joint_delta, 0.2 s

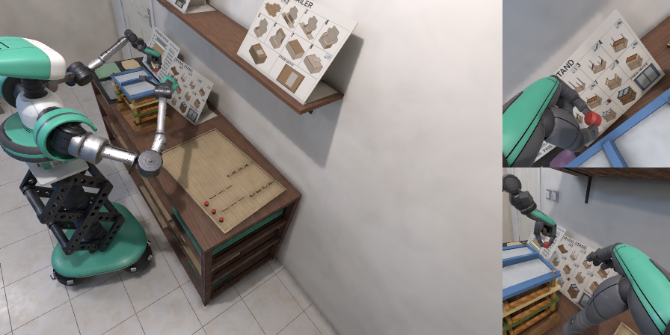R joints 64 51 -45 110 -100 47 -150, 532 -50 392, 10 63 -77, 84 36 41, 96, tips 15 -12 123, 21 106 124, 4 106 125, -13 107 122, -28 104 102. L joints 72 25 -26 63 44 -84 -2, 680 256 316, -1 -3 -100, -97 25 0, 7, tips 16 -31 124, 16 -60 125, 7 -45 63, -10 -43 56, -22 -42 51. Torso joints 299. Base. Camera -122 -1176 1191, 55 42 -72, 69 -71 12

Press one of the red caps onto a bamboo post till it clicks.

R498504502501504499497500t500500500i500500500m500500500r500500500l500500500 L500498499503499499503493t501491498i501509497m500500500r500500500l500500500 B505542533
